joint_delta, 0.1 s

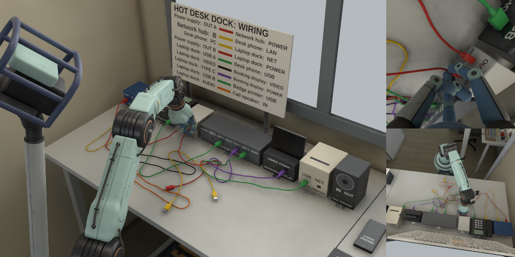R joints -25 32 61 -13 60 28, 632 244 43, 27 1 -96, 96 0 27, 15, tips 0 29 102, 8 -3 145, -9 -3 145. Torso joints 41. Base. Camera -497 -860 1179, 59 56 -58, 65 -76 -7

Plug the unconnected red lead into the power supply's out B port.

R502507490499497497514t500500501i498521502m501523503 B500500500
